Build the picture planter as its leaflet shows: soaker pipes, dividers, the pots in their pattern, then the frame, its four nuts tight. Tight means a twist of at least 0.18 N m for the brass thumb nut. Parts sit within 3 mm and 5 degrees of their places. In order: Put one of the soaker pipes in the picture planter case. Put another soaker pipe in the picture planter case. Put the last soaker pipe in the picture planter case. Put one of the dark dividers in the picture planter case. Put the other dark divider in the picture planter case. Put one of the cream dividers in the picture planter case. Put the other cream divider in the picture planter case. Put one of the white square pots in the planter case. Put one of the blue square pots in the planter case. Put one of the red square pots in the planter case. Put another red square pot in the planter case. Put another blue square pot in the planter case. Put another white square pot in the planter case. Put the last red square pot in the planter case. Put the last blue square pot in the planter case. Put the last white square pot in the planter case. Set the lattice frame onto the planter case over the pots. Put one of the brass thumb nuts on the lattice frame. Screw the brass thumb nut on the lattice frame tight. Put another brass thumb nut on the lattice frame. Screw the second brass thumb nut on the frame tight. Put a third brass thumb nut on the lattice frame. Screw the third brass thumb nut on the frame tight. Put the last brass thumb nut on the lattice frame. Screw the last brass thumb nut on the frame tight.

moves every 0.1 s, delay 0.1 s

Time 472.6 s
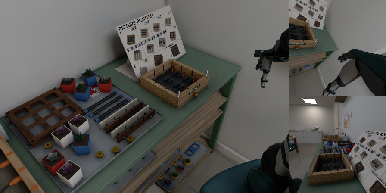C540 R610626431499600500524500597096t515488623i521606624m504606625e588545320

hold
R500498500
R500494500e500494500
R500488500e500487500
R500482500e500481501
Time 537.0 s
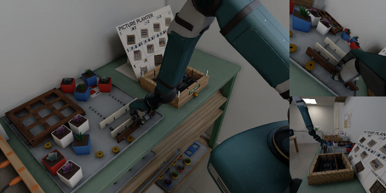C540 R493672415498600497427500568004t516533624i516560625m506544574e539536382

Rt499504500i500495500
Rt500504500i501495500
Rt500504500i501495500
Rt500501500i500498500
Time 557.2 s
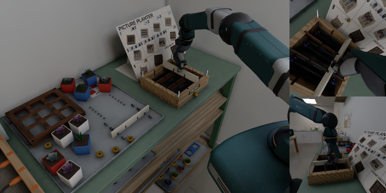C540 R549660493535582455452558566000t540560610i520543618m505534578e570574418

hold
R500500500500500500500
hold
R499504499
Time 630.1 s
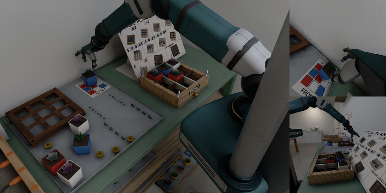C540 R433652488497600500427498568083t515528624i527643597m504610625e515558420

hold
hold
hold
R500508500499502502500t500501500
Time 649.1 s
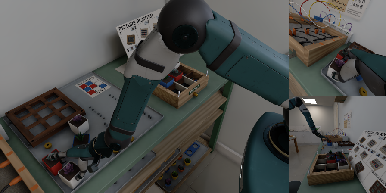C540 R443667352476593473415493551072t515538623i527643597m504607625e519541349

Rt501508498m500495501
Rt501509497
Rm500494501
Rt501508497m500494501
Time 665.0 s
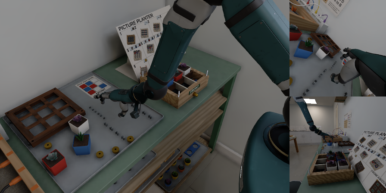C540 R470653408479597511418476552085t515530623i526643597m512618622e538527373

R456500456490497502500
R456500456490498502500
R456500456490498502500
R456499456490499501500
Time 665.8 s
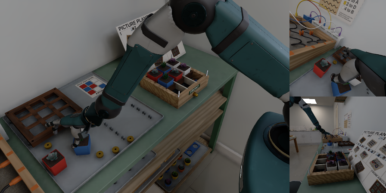C540 R434653372476595482416489553085t515530623i526643597m512618622e524535357

R480516479496500500500
R491512490498500501500
hold
R500500499
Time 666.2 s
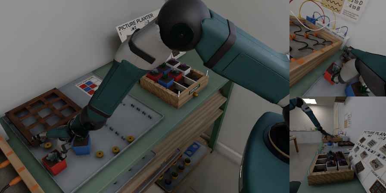C540 R427658364476594476416492554085t515530623i526643597m512618622e518542354

R500500500500500500500
hold
R500500500
hold
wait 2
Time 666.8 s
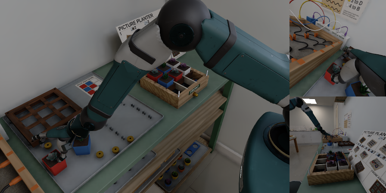C540 R427658364476594476416492554085t515530623i526643597m512618622e518542354

R499500501
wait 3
Rt500493501m492493503
Rt500500501
Rt500501500m493493503
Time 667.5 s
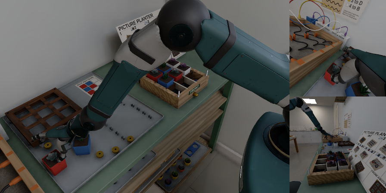C540 R426658364476594476416492554087t515527624i526643597m508615623e518542354

hold
hold
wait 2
Rt500499501
hold
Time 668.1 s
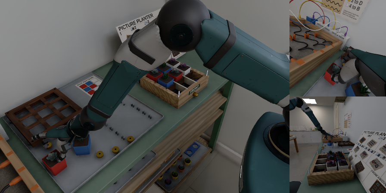C540 R426658364476594476416492554082t515529624i526643597m504610625e518542354

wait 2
R500510499499501502500
R500520498498502503500
R500523498498502502500
R501518498
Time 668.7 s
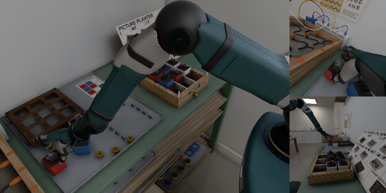C540 R426663363473593475417491556082t515529624i526643597m504610625e516547354

R502510499
hold
hold
hold
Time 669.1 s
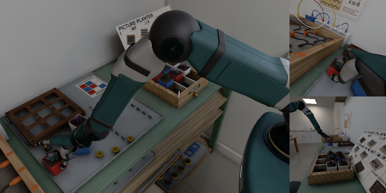C540 R427666363473593475418491556082t515529624i526643597m504610625e515549354

Rt500508499m500496501
Rt500509498
Rt501509498m500494501
Rt501509498m500497500
Rt502509498m500497500
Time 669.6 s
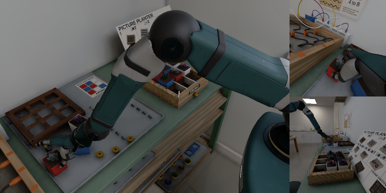C540 R427666363473593475418491556073t515537623i526643597m504606626e515549354

Rt501509497m500497500
Rt501508497m500495501
Rt501507497m501494501
Rm501494501
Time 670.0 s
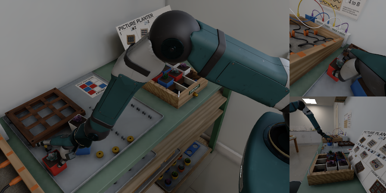C540 R427667363473593475418491556070t517541622i526643597m504608625e515549354

Rm502494501
hold
hold
R500500501504495497500
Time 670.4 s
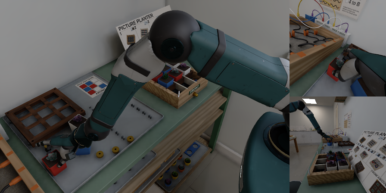C540 R427667363473593475418491556070t517541622i526643597m505609625e515549354

R500499501509489493500
R500499501513484490500
R500499501516481489500
R500500502517479490500
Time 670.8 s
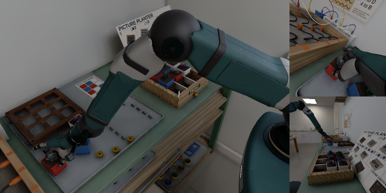C540 R427667364489599488407494536070t517542622i526643597m505609625e515548354

R501500502517478492500
R501501502517477493500
R501501501517477494500
R501502501517477496500
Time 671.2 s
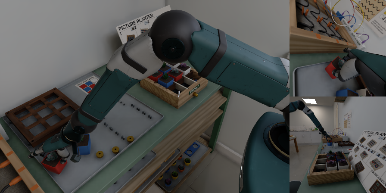C540 R428667366499599511400499504069t517542622i526643597m504609625e515548353

R501502501518477497500
R501502501518477499500
R501503501518477500500
R501503501519478502500
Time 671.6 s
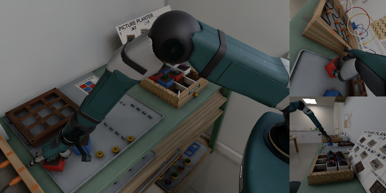C540 R428667368494595532403503475069t517542622i526643597m504609625e515548352

R501503501519479503500
R501503501517482504500
R501503501514486504500
R501503500509491502500
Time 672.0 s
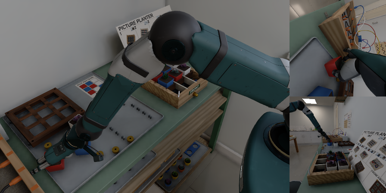C540 R428667370476582552414508449069t517542622i526643597m504609625e515548352

R501500499503497500500
R500487499496503498500
R500472499493507497500
R501453502494506498500
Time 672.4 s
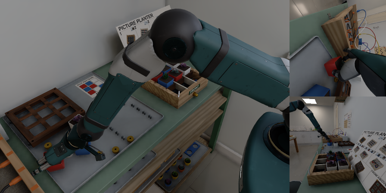C540 R428662369479583551414509450069t517542622i526643597m505609625e517544351

R505444504497504500500t497506498m500495501
R519451515499504501500
R534465526499507500500
R544480535499509500500
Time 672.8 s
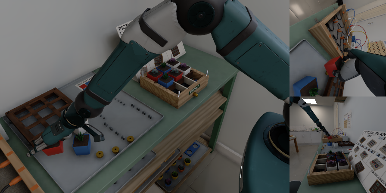C540 R433644373481584550411507455069t515542622i526643597m505610625e525532351

R547489538499510501500m500494501
R549496539499511501500
R550499539499512501500
R550500540499512500500
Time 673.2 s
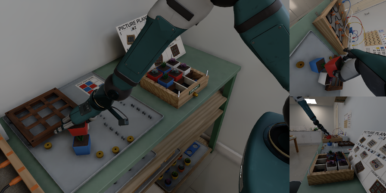C540 R455640390488585551405505470069t515542622i526643597m505610625e538521358

R550500540499512500500
R550500540499513501500
R551500541499514501500
R551500541500514501500
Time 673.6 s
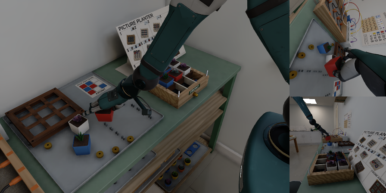C540 R474640403496586551401503486069t515542622i526643597m505610625e544517362

R551500541500514501500
R551500541500515501500
R551500541499516501500
R551500541499516501500
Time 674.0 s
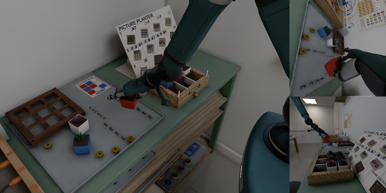C540 R494640419504586550400501506069t515542622i526643597m505610625e552514368

R551499542500516501500
R552499542500516501500
R552500541500516501500
R552501541500516501500
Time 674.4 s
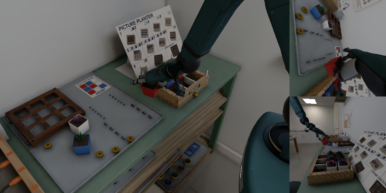C540 R515640435514587547404500529069t515542622i526643597m505610625e560513374

R552502541500516501500
R552505541500516501500
R549510538501515501500
R535520527501510501500
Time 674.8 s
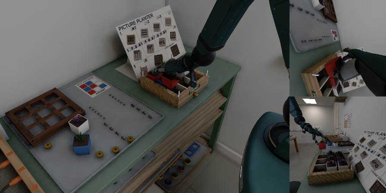C540 R535641450523588542413499550069t515542622i526643597m505610625e567514381

R519527514501505500500
R508520506500502500500
R504508502
hold
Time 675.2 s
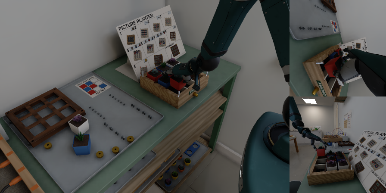C540 R542650456526588540417498556069t515542622i526643597m505610625e568520390

R500500500501500500500
hold
hold
R498506498498502501500
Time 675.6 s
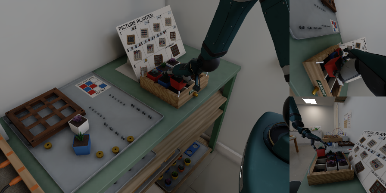C540 R542650456525588541417498556069t515542622i526643597m505610625e568521391

R496513496496503503500
R496520497
R498522499499501501500
R500519500
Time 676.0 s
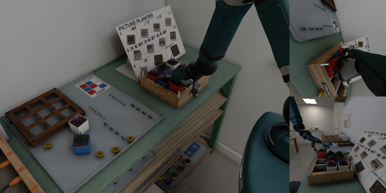C540 R541656455524590537419498559069t515542622i526643597m505610625e566524394

R500512500
R501507501
R502504502
R502502502500501500500
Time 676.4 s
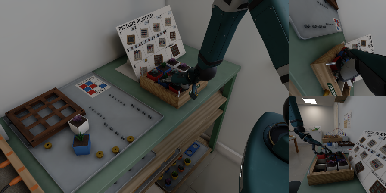C540 R541661455525590537419498559069t515542622i526643597m505610625e565528398

hold
hold
hold
hold
hold
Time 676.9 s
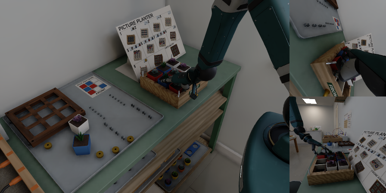C540 R542661455525590536420498559069t514542622i526643597m505610625e565529398

R500500499
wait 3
Rt501497500m500503500
Rt503498499m500504499
Rm500504499
Rt501497500m500503499
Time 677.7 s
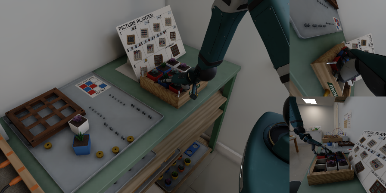C540 R542661455525590536420498559073t517541621i526643597m505613624e565529398

Rt498494501m500499500
hold
Rt498495501m500497501
Rt500497501
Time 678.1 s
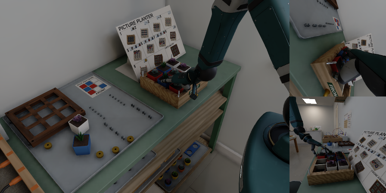C540 R542661455525590536420498559077t515536622i526643597m505613624e565529398

hold
Rt500498501m499499500
Rt500498501
hold
R501500500501500500500
R501497499506500503500t500499500
R500494499512501506500
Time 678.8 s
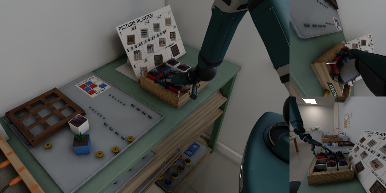C540 R542661455524589538420497559081t515531624i526643597m504612624e565529398

R498495501513501507500m501499501
R496497503511501506500
R497499503507500504500t500499501m500501500
Rt500498501
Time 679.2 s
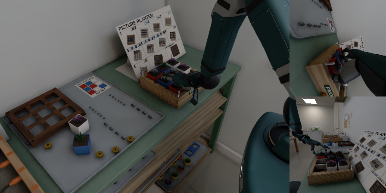C540 R541659456517584551421480558081t515531623i526643597m505611625e563532401

hold
hold
R499500502
R498500503
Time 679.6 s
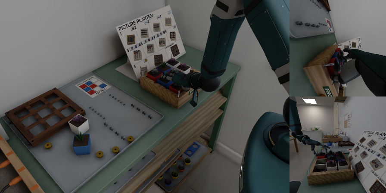C540 R540659456516583553421478558084t515529624i526643597m504612625e563533401

R498500502
Rt501501500
Rt501500500
hold
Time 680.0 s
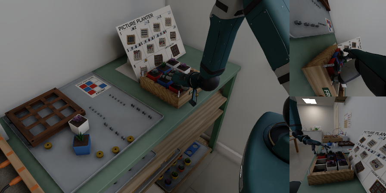C540 R540659457516583553421478558084t515529624i526643597m504612625e563533401

hold
R499500500
R499500501
R499500501
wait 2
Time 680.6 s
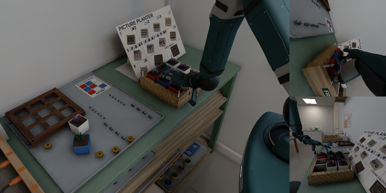C540 R540659457516584553421478558084t515528624i526643597m504612625e563533401

R501487499t500502499
R499474497
R488469488499497500500t500501500
R474473479498493499500t500499501
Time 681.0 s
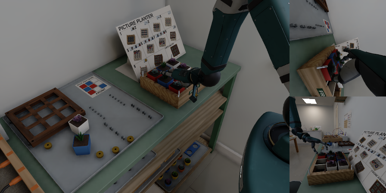C540 R538651455515584553420478557083t515530624i526643597m504612625e564526395

R463482472496490498500
R457491468496488498500
R454496465496488499500
R453498465496487499500
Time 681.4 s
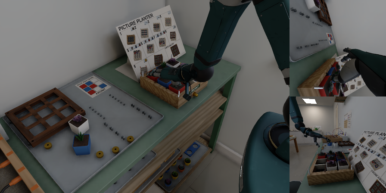C540 R524646445510586551413483546084t515529625i526643597m504612625e561520386

R453499465496487498500
R453500465496487498500
R452500464496487498500
R452500463496488498500
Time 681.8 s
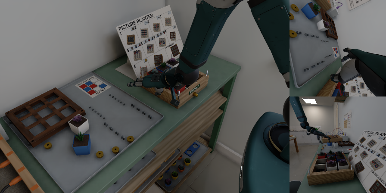C540 R505646431504588547405488530084t515529625i526643597m504612625e554519379

R452500463496488498500
R452500463496488497500
R452500464496488497500
R452500464497489497500
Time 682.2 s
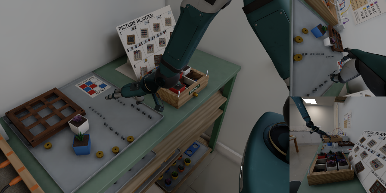C540 R486646416500590543401493514084t515529625i526643597m504612625e547519372

R453500463497489497500
R453500462497489497500
R452500463497490497500
R452502463497491497500
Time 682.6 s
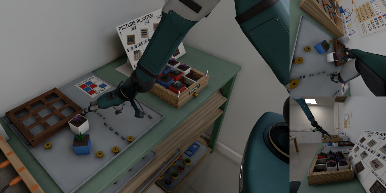C540 R464646400498592538400499497084t515529625i526643597m504612625e538523364

R454507464497491497500
R458512466498492497500
R472520477499495498500
R487526488
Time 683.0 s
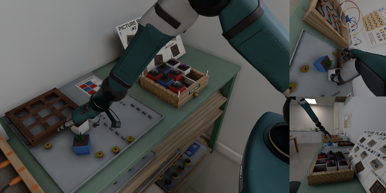C540 R449650388498593536401503486084t515529625i526643597m504612625e531528360

R496519495500499500500
hold
hold
hold
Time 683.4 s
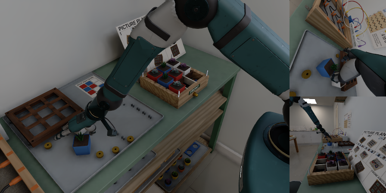C540 R447656386498594535401504485084t515529625i526643597m504612625e526533360

R502508500499501500500t500499500
R504516501
R504521501
R502521501500501501500
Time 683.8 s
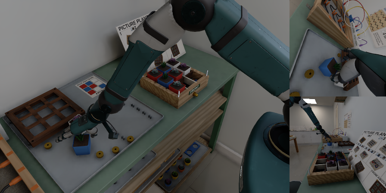C540 R448661386499594535401504486085t515528625i526643597m504612625e524536361

R502518500
R503513500
Rm500499500
R501502500
